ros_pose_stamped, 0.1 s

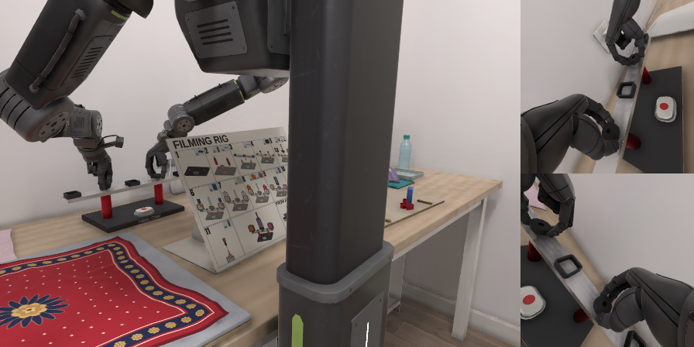R 593 -99 111, -2 0 -100, 97 24 -2, 20, tips 9 23 104, 20 56 105, 5 55 105, -8 34 49, -18 34 44. L 585 73 112, 0 2 -100, -80 60 1, 22, tips 10 -22 104, 19 -57 106, 5 -57 105, -8 -34 49, -18 -33 45. Base. Camera -362 472 356, 66 -72 -22, -74 -67 1
right_pose: {position: {x: 0.5926, y: -0.0986, z: 0.1109}, orientation: {x: -0.616, y: -0.788, z: 0.007, w: 0.009}}
right_gripper: {position: 0.0203}
right_thumb: {thumb_x: 0.0095, thumb_y: 0.0228, thumb_z: 0.1043}
right_index: {index_x: 0.0195, index_y: 0.0565, index_z: 0.1051}
right_middle: {middle_x: 0.0051, middle_y: 0.0548, middle_z: 0.1050}
right_ring: {ring_x: -0.0080, ring_y: 0.0339, ring_z: 0.0495}
right_little: {little_x: -0.0178, little_y: 0.0338, little_z: 0.0443}
left_pose: {position: {x: 0.5852, y: 0.0729, z: 0.1121}, orientation: {x: -0.449, y: 0.893, z: 0.009, w: 0.004}}
left_gripper: {position: 0.0218}
left_thumb: {thumb_x: 0.0101, thumb_y: -0.0224, thumb_z: 0.1038}
left_index: {index_x: 0.0194, index_y: -0.0567, index_z: 0.1058}
left_middle: {middle_x: 0.0051, middle_y: -0.0567, middle_z: 0.1054}
left_ring: {ring_x: -0.0084, ring_y: -0.0338, ring_z: 0.0495}
left_little: {little_x: -0.0179, little_y: -0.0331, little_z: 0.0446}
base: {forward: 0.0000, left: 0.0000, turn_left: 0.000}

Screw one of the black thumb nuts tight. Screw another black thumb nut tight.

right_pose: {position: {x: 0.5939, y: -0.0967, z: 0.1120}, orientation: {x: -0.819, y: -0.573, z: 0.002, w: 0.001}}
right_gripper: {position: 0.0056}
right_thumb: {thumb_x: 0.0154, thumb_y: 0.0324, thumb_z: 0.1024}
right_index: {index_x: 0.0194, index_y: 0.0530, index_z: 0.1045}
right_middle: {middle_x: 0.0051, middle_y: 0.0511, middle_z: 0.1039}
right_ring: {ring_x: -0.0080, ring_y: 0.0340, ring_z: 0.0489}
right_little: {little_x: -0.0177, little_y: 0.0342, little_z: 0.0436}
left_pose: {position: {x: 0.5848, y: 0.0733, z: 0.1117}, orientation: {x: -0.173, y: 0.985, z: 0.006, w: -0.002}}
left_gripper: {position: 0.0067}
left_thumb: {thumb_x: 0.0139, thumb_y: -0.0304, thumb_z: 0.1019}
left_index: {index_x: 0.0188, index_y: -0.0512, index_z: 0.1045}
left_middle: {middle_x: 0.0054, middle_y: -0.0517, middle_z: 0.1041}
left_ring: {ring_x: -0.0085, ring_y: -0.0343, ring_z: 0.0488}
left_little: {little_x: -0.0176, little_y: -0.0335, little_z: 0.0439}
